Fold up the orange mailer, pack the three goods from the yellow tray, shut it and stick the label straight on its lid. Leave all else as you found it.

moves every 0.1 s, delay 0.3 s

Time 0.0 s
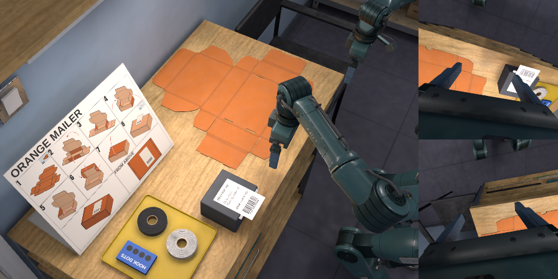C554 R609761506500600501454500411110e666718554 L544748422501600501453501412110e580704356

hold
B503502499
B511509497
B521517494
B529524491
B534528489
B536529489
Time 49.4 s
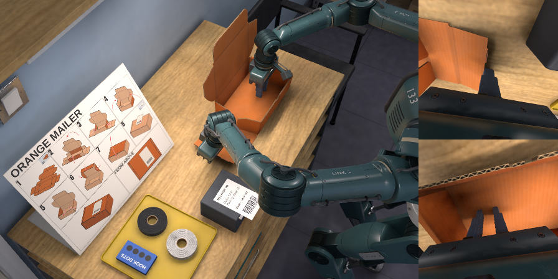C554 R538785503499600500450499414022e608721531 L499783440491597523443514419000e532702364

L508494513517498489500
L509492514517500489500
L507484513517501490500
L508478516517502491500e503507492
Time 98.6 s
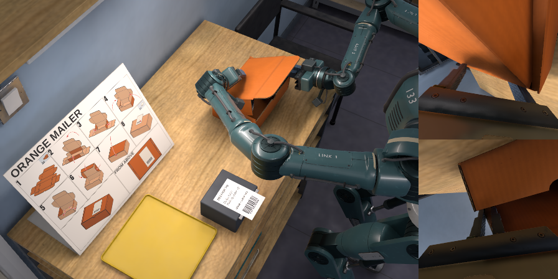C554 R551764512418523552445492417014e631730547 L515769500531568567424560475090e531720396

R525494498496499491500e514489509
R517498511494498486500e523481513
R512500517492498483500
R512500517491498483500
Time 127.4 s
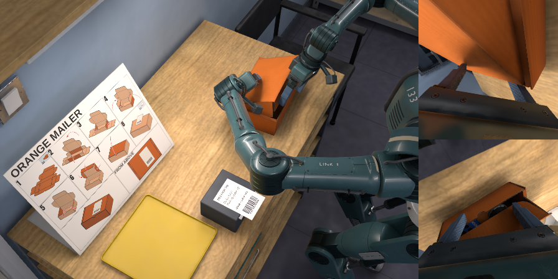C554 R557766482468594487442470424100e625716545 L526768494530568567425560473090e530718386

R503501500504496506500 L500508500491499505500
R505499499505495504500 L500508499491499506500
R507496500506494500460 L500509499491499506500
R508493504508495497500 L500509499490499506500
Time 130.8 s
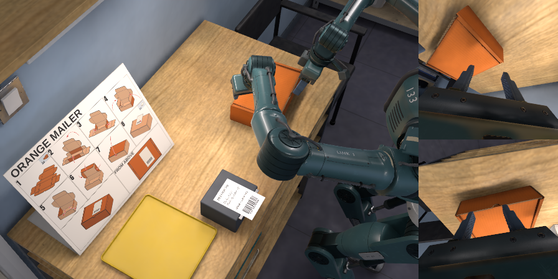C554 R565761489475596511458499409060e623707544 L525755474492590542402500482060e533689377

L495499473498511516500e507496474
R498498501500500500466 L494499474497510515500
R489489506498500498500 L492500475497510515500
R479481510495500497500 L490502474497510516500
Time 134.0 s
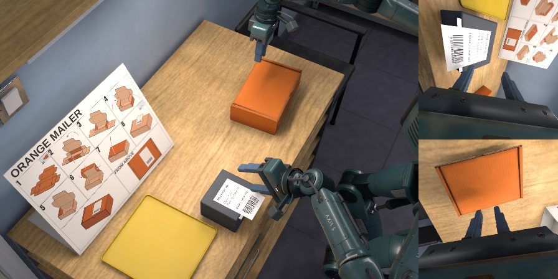C554 R534746503493598484459482411026e611705525 L522756403436562546450421536060e578708306

R499500517500503500500 B490501514
R500500514 B492501512
R500500511500502500500e502496502 B494501509
R499500507 B496501506
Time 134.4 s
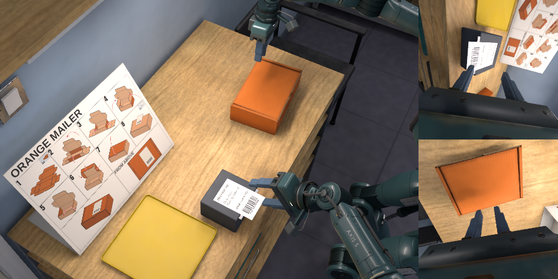C554 R534746503493598484458482411026e612705521 L528756393434562543448421533060e589708299

R500500504
hold
hold
hold
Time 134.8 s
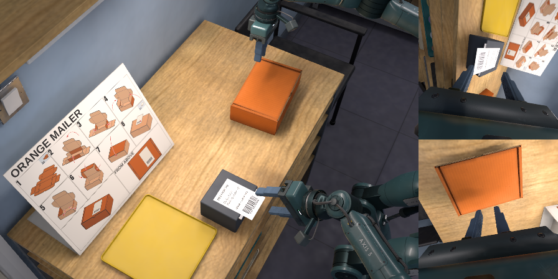C554 R534746503493598483458482411026e612704518 L532756388433562541447421531060e595708296

R500500499
hold
hold
L494513505
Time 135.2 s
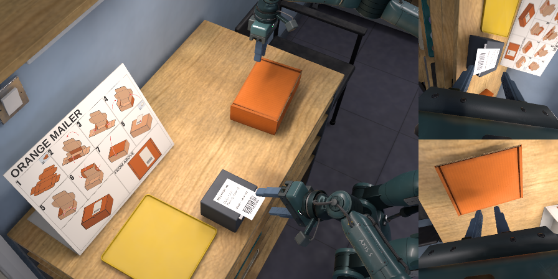C554 R534746504493598483458482411026e612704518 L531756388433562541447421531060e595708296

L487525510499501501500
L484525512
L486516510500500500500
L492508505
L497502501
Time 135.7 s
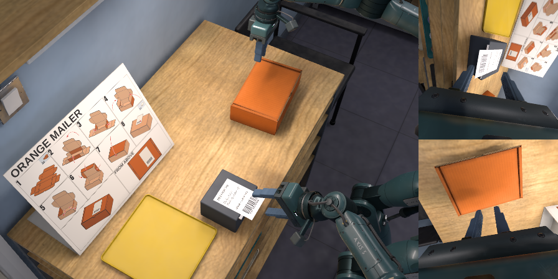C554 R534746503493598484459482411026e612705518 L529761390433562541447421532060e591708299

hold
L500499500500500500460
L500500500500500500460
L500500500500500500460
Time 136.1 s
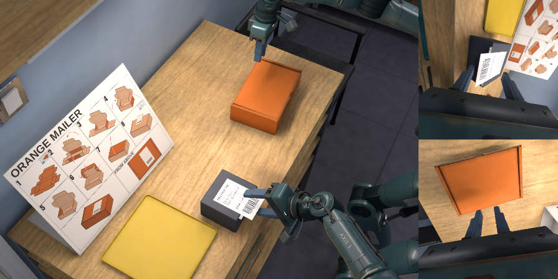C554 R534746503493598484459482411026e612705518 L525766392433562541447421532060e586708302

L500500500500500500460
L498499501500500501462
hold
hold
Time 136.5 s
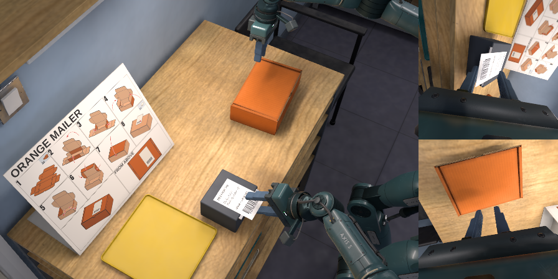C554 R534746503493598484459482411026e612705518 L525766392433562540447422532038e586708302

hold
hold
hold
L502502499
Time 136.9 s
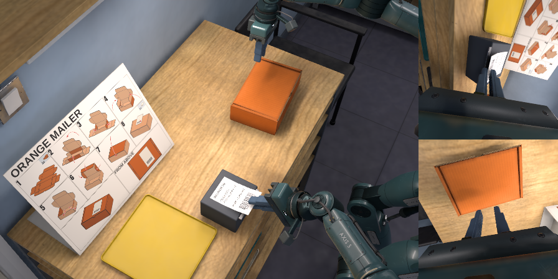C554 R533746503493598483458482411026e612705518 L525766393432562540447421532002e586708303

L501491500
L500477500
L501461500
L504454503500500499500e506486497
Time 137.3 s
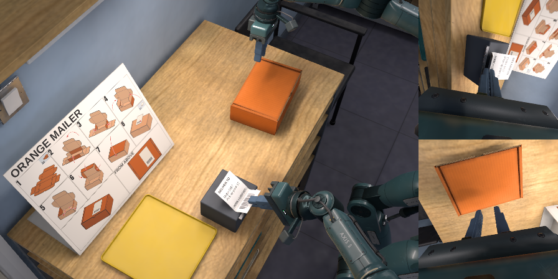C554 R534746503493598483459482411026e612705518 L524765393432560541448420531000e586708302

L505462519e490480512
L504476537e474477527
L503490548e466479538
L503499553e464482546
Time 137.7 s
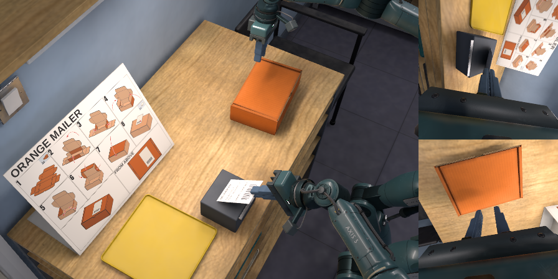C554 R534746503493598483459482411026e612704518 L525750393432561541447421532000e588704301

L502503554e466487551
L502503554501500501500e471491553
L504503555
L505502554501500501500
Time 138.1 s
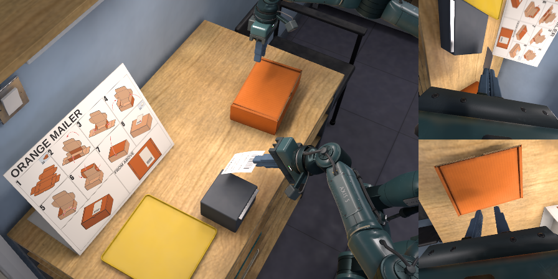C554 R534746503493598484458482411026e612705518 L527744412433562540447422532000e575695317

L507503553501500503500
L509504553502499504500e488504556
L512505552503499505500e493504556
L515505551504499506500e497507555
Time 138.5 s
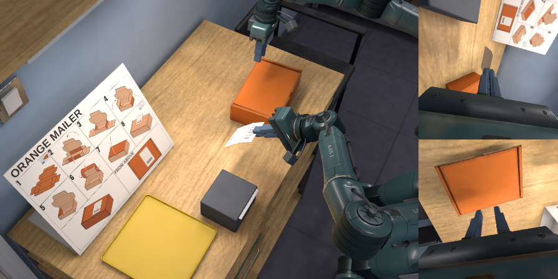C554 R534746503493598484459482411026e612705518 L528745436432561540447421531000e563692341

L517506550504498507500e501511556
L519505548505497508500e506513557
L522506548505497510500
L523506547505497510500
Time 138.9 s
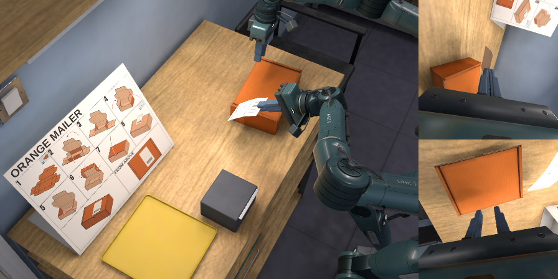C554 R534746503493598484459482411026e612704518 L534748460427554541453416527000e560694366

L523506547506497510500
L522506544506498510500e524517550
L514504527503499506500
hold
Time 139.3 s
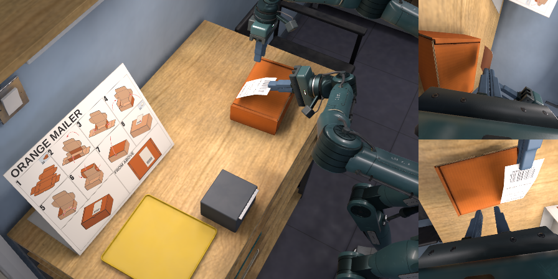C554 R534746503493598484459482411026e612705518 L543750481418541541464409519000e564701392

L500500499
hold
R500502500501500500500 L501501500
R499509495505500498500 L504508498
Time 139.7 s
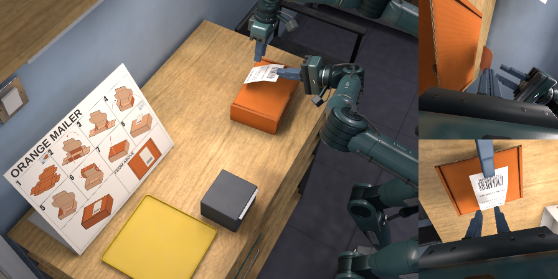C554 R534746503493598483459482411026e612705518 L549752493414531540472405513000e571706406

R497518490509500496500 L508515496
R497522489510500495500 L507515496
R498522490510500496500 L504513499
R499523493507500498500 L504514499
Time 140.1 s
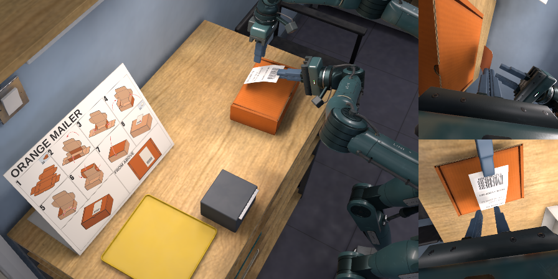C554 R534748502494599487458485410026e611705517 L550753493414531541472405513000e571707406

R501525497502500499500 L505516498
R501526500 L505516498
R500524501 L505515498
R500518500 L503509498
